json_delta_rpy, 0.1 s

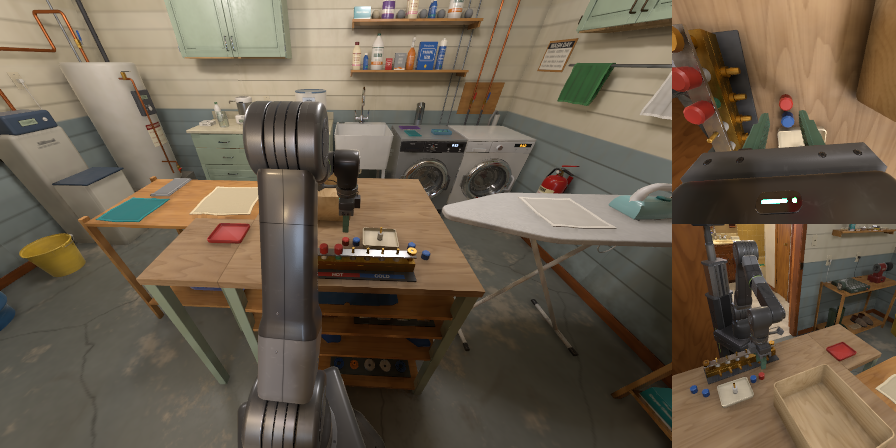R 502 -286 952, 0 0 -100, 92 -40 0, 42. Base. Camera -86 -32 1415, 76 -28 -58, -35 -94 0

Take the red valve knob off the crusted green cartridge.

{"arm": {"position": {"x": -11.9, "y": 7.7, "z": 8.8}}}
